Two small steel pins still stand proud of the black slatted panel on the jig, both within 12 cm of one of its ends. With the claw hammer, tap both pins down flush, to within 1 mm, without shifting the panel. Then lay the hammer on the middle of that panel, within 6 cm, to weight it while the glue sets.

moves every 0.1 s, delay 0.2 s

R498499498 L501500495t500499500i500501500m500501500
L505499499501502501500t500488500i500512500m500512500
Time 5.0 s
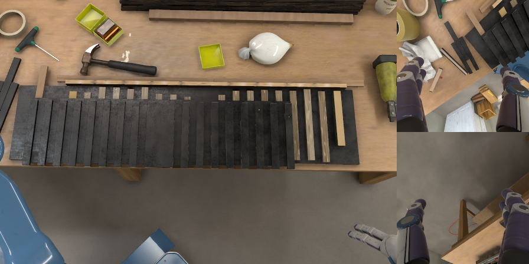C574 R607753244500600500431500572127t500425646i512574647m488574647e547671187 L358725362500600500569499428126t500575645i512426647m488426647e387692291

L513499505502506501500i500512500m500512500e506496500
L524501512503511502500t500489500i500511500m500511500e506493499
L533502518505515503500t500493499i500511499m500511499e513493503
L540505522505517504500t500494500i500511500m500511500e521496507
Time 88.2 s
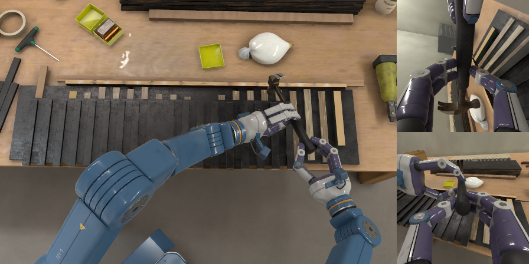C574 R567741306471527592596506528013t500483644i512513646m488512646e536677201 L557744325590531531477594474017t500519645i512483647m488485645e461664267

R506527467499503502500 L508526469499503501500
R502522479499502501500 L503521480499502500500
R499517489 L499516490
R498512495 L498511495
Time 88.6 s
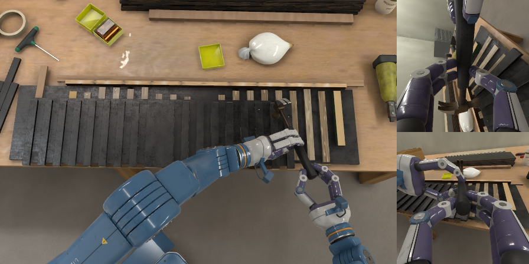C574 R570752293475528593597508524013t500483644i512513646m488512646e540675197 L561755312590533527474593474017t500519645i512483647m488485645e472667261

R498506497 L498505498
hold
hold
hold
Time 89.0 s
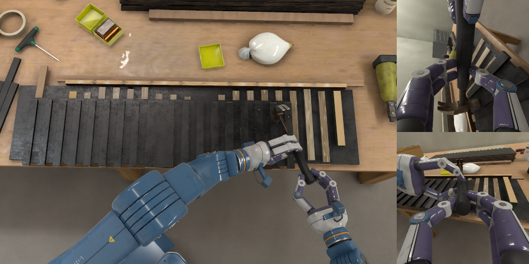C574 R570757291475528593597508524013t500483644i512513646m488512646e543678197 L561760311591533527474593474017t500519645i512483647m488485645e475671261

L499499499t500482493i500515494m500511496
R499499498 L499499499t500494498i500505498m500504499
Ri500479490 Lt500501500i500499500m500499500
Lt500503500i500497500m500497500
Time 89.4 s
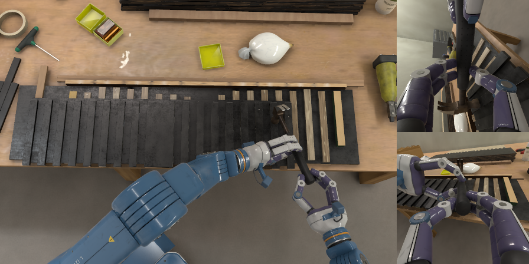C574 R570757291475529592597508524013t500483644i512513646m488512646e543678197 L561760311591533527474593474018t500519645i512483647m488484645e475671261

Lt500503500i500496500m500496500
hold
Lm500498500
hold
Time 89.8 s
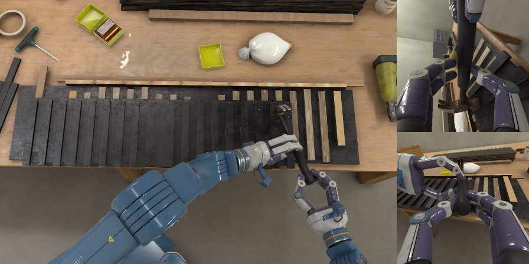C574 R570757291475529592597508524013t500483644i512513646m488512646e543678197 L561760311591533527474593474025t500523645i512480647m488481646e475671261

Li500498500m500498500
hold
Lt500501500m500498501
L500499498500501499500m500498501
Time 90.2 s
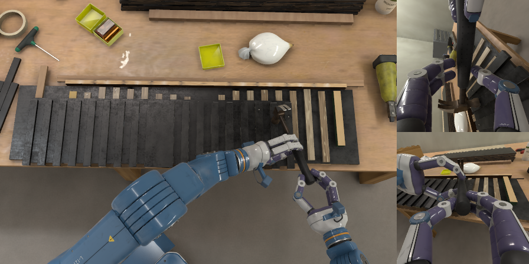C574 R570757291475529593597508524013t500483644i512513646m488512646e543678197 L561760311591533527474593474027t500523645i512478647m488479646e475671261

L501500499499502499500
L502501500498503498500
L501500501498503498500
hold
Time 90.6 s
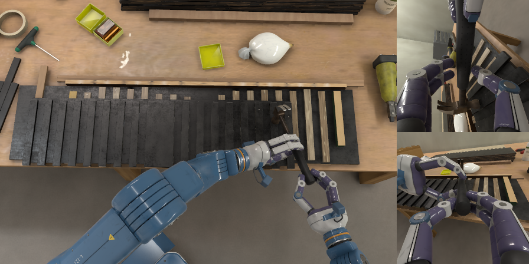C574 R570757291475528593597508524013t500483644i512513646m488512646e543678197 L561760311591532525474593474029t500524645i512477647m488478647e475671262

Ri500478489m500483493 L499499498
hold
hold
L500499498500501500500t500495500i500506500m500505500
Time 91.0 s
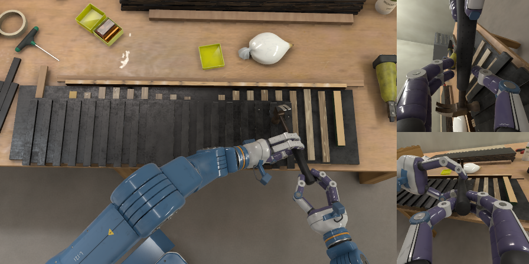C574 R570757291475528593597508524013t500483644i512513646m488512646e543678197 L562760311592531523475593473029t500524645i512477647m488477647e474672265

L500500498500502500500
Li500506500m500505500
Lt500501500i500503500m500505500
Lt500496499i500505499m500504499
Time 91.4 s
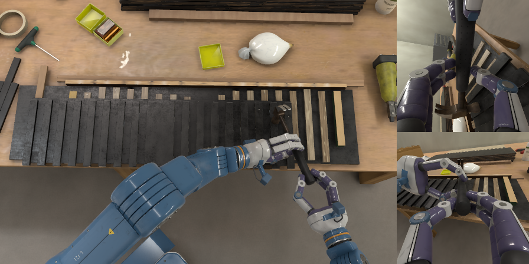C574 R570757291475529593597508524013t500483644i512513646m488512646e543678197 L562761311593531521475593473022t500521645i512481647m488481647e474673265

Lt500485495i500512496m500510496
Lt500476490i500518493m500516493
Lt500474488i500520491m500518492
Li500521491m500519492
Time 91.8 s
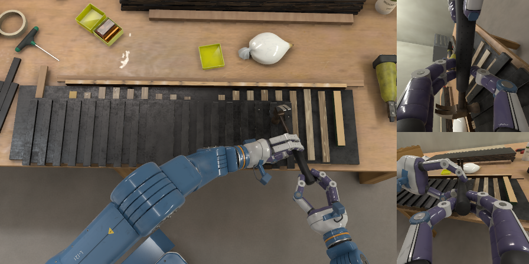C574 R570757291475529593597508524013t500483644i512513646m488512646e543678197 L562761311593531521475593473019t500520645i512483647m488483647e474673265

L499498498t500475488
R498498499 L499497498
R498493500 L498493499
R497487502 L497487502501500499500
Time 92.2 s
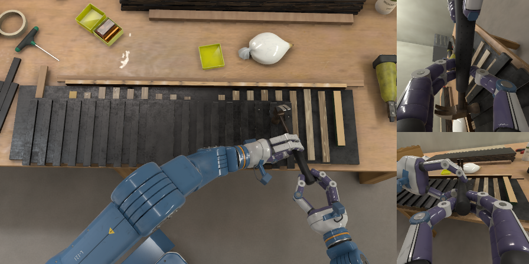C574 R570757291475529593597508524013t500483644i512513646m488512646e543678197 L562761311593531521475593473018t500518645i512483647m488484646e474673265

R495479511501498499500 L495478510501499498500
R492473521502497498500i500477488m500484493 L492470520502497498500
R491470530502497498500 L490467529503496497500
R490471532502496498500 L489468531503496497500
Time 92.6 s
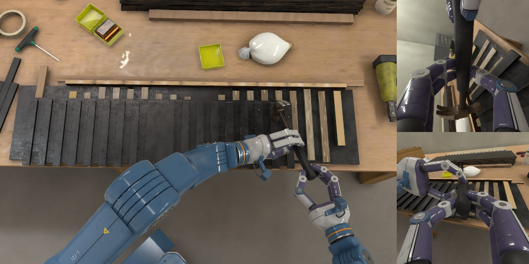C574 R569751295473528592596507526013t500483644i512513646m488512646e541676197 L562755315593530522476593473018t500519645i512483647m488484646e472671266

R491476527502497498500 L490473526502497498500
R492482519502498499500 L492479518502498499500
R495490508 L495487508
R496496501501499500500 L498493501501499499500
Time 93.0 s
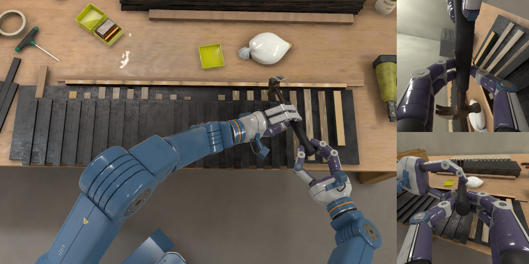C574 R567740307470527591595504530013t500483644i512513646m488512646e536677200 L558744327592527527480595475018t500519645i512483647m488484646e462667270

hold
hold
R483562470501500501500 L483560469
R472604451 L472601450501499500500
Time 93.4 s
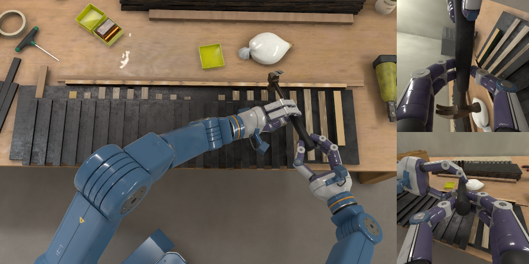C574 R566739309469527591595503531013t500483644i512513646m488512646e536677201 L558742329592526529481595475018t500519645i512484647m488484646e460666271

R492534485501499501500 L491534483501499502500
R519430533 L520432531
R517415535t500523489i500482492m500482491 L518418535
R503457514 L504454514
